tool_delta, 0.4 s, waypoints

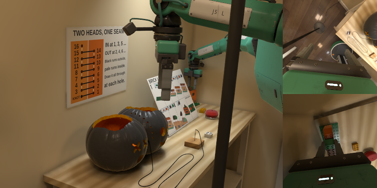R 356 465 2173, -1 100 0, 83 1 -56, 30. L 63 181 803, 0 100 0, -1 0 100, 110. Base. Camera 1345, 1 24 97, 100 -5 0

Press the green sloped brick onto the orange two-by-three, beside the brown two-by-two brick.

R500500500500500500519 L500500500 B500500500
